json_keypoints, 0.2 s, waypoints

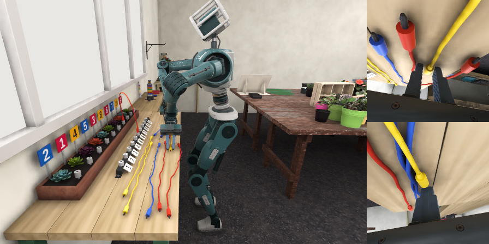R 336 -131 19, 14 -65 -75, 98 21 0, 0. L 282 369 16, 0 71 -71, -100 0 0, 18. Base. Camera 235 1273 466, -2 -94 -33, -100 2 1
{"right": {"points": [319.5, -53.5, 108.6, 326.3, -133.4, 18.8, 345.9, -129.3, 18.8]}, "left": {"points": [282.5, 284.7, 100.6, 263.0, 369.3, 15.6, 301.4, 369.4, 15.5]}, "base": [0.0, 0.0, 0.000]}

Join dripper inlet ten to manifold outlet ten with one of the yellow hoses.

{"right": {"points": [319.1, -49.1, 109.2, 315.8, -130.4, 18.8, 354.9, -122.2, 18.8]}, "left": {"points": [282.6, 286.5, 100.4, 272.0, 369.4, 13.7, 292.4, 369.4, 13.6]}, "base": [0.6, 0.0, -0.001]}
